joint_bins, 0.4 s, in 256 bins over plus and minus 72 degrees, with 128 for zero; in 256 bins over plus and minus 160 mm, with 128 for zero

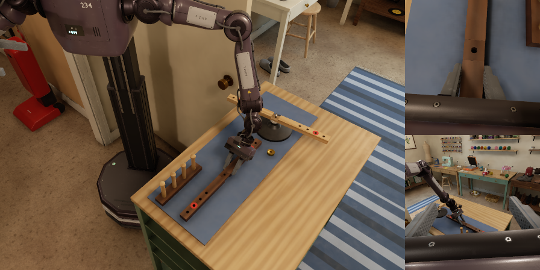R joints 44 44 -13 113 -65 36 -115, 444 -54 591, -3 100 -7, 100 3 5, 110. L joints 9 85 -79 73 12 30 -117, 319 544 33, 49 -33 -81, -55 -83 1, 31. Torso joints 912. Base. Camera 1090 529 1087, -66 -8 -74, -12 99 0

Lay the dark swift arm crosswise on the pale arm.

128 128 128 128 128 128 128 255 122 145 124 149 143 111 150 0 128 128 128 128
